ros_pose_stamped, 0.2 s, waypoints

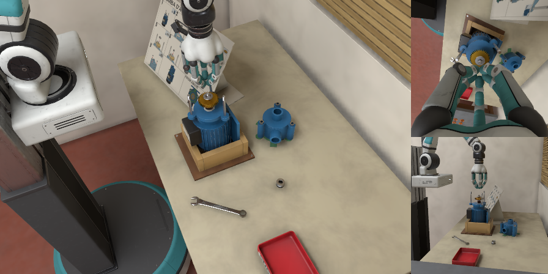R 448 -92 308, 0 0 -100, 84 -54 0, 10, tips 0 -13 147, 12 -4 147, 8 11 147, -7 10 147, -13 -4 147. Base. Camera 230 -786 973, 17 60 -78, 93 -37 -8
pose: {position: {x: 0.4483, y: -0.0925, z: 0.3083}, orientation: {x: 0.879, y: 0.477, z: -0.002, w: 0.002}}
gripper: {position: 0.0103}
thumb: {thumb_x: 0.0000, thumb_y: -0.0133, thumb_z: 0.1465}
index: {index_x: 0.0121, index_y: -0.0039, index_z: 0.1471}
middle: {middle_x: 0.0080, middle_y: 0.0110, middle_z: 0.1467}
ring: {ring_x: -0.0074, ring_y: 0.0103, ring_z: 0.1469}
little: {little_x: -0.0126, little_y: -0.0042, little_z: 0.1469}
base: {forward: 0.0000, left: 0.0000, turn_left: 0.000}

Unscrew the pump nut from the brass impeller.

pose: {position: {x: 0.4488, y: -0.0937, z: 0.2672}, orientation: {x: 0.881, y: 0.474, z: -0.002, w: 0.003}}
gripper: {position: 0.0101}
thumb: {thumb_x: 0.0000, thumb_y: -0.0129, thumb_z: 0.1470}
index: {index_x: 0.0117, index_y: -0.0039, index_z: 0.1471}
middle: {middle_x: 0.0074, middle_y: 0.0105, middle_z: 0.1466}
ring: {ring_x: -0.0077, ring_y: 0.0102, ring_z: 0.1470}
little: {little_x: -0.0122, little_y: -0.0044, little_z: 0.1469}
base: {forward: -0.0001, left: -0.0004, turn_left: 0.000}
